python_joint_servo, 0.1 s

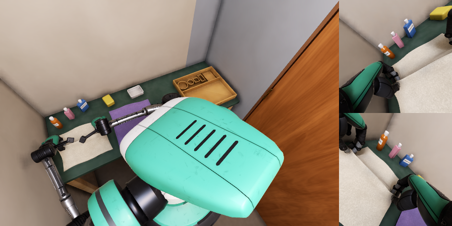R joints 66 5 -83 83 25 -81 78, 503 115 45, 0 1 -100, 100 2 0, 1, tips 16 43 122, 23 59 124, 6 58 124, -10 43 56, -22 42 51. L joints 19 29 -2 99 31 -73 -1, 543 313 44, 1 -1 -100, -99 12 -1, 2, tips 16 -42 121, 24 -59 125, 6 -59 124, -10 -43 56, -22 -42 51. Torso joints 283. Base. Camera -41 124 940, 38 -37 -85, -64 -77 4
right.servo_j([1.158, 0.084, -1.446, 1.448, 0.438, -1.417, 1.357])
right.gripper.move(0.001)
right.move_thumb(0.016, 0.043, 0.122)
right.move_index(0.023, 0.059, 0.124)
right.move_middle(0.006, 0.058, 0.124)
right.move_ring(-0.010, 0.043, 0.056)
right.move_little(-0.022, 0.042, 0.051)
left.servo_j([0.327, 0.505, -0.032, 1.731, 0.547, -1.282, -0.010])
left.gripper.move(0.002)
left.move_thumb(0.016, -0.042, 0.121)
left.move_index(0.024, -0.059, 0.125)
left.move_middle(0.006, -0.059, 0.124)
left.move_ring(-0.010, -0.043, 0.056)
left.move_little(-0.022, -0.042, 0.051)
torso.move(0.283)
base.move(0.000, 0.000, 0.000)

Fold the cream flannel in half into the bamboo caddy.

right.servo_j([1.231, 0.090, -1.391, 1.510, 0.509, -1.511, 1.325])
right.gripper.move(0.000)
right.move_thumb(0.016, 0.048, 0.120)
right.move_index(0.022, 0.052, 0.123)
right.move_middle(0.006, 0.054, 0.122)
right.move_ring(-0.011, 0.043, 0.056)
left.servo_j([0.404, 0.533, -0.019, 1.793, 0.579, -1.417, 0.022])
left.gripper.move(0.000)
left.move_thumb(0.016, -0.048, 0.119)
left.move_index(0.023, -0.054, 0.123)
left.move_middle(0.006, -0.054, 0.122)
left.move_ring(-0.010, -0.043, 0.055)
left.move_little(-0.021, -0.041, 0.051)
